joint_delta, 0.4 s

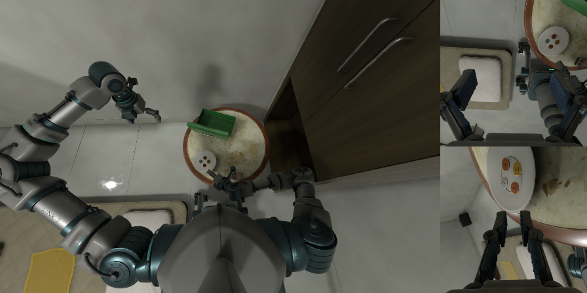R joints 52 32 -101 126 -12 -62 151, 344 43 592, 55 54 -64, -36 -54 -76, 19. L joints 128 54 -100 102 107 -97 48, 508 281 936, 0 0 -100, 0 -100 0, 96. Torso joints 188. Camera 179 -1 1459, 36 -2 -93, -6 -100 0

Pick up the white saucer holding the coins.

R256494624436198575597500 L498499499499499501499500 T501
